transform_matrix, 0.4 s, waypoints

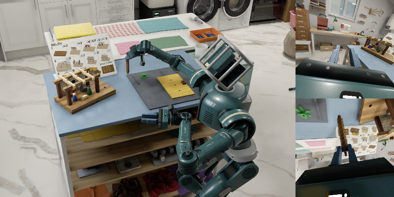R 439 -585 230, 41 -66 -63, 85 53 0, 19. L 455 13 186, 97 -26 0, -26 -97 -1, 30. Base. Camera 726 1377 1225, -17 -82 -55, -98 21 0
right matrix: -0.339 0.847 0.408 0.439 0.536 0.531 -0.656 -0.585 -0.773 -0.004 -0.634 0.230; gripper: 0.019
left matrix: -0.007 -0.258 0.966 0.455 -0.011 -0.966 -0.258 0.013 1.000 -0.012 0.004 0.186; gripper: 0.030
base: 0.000 0.000 0.000

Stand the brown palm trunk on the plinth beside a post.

right matrix: -0.339 0.848 0.407 0.439 0.539 0.530 -0.655 -0.585 -0.771 -0.003 -0.636 0.230; gripper: 0.000
left matrix: -0.008 -0.258 0.966 0.455 -0.011 -0.966 -0.258 0.013 1.000 -0.012 0.005 0.186
base: 0.100 0.014 -0.001
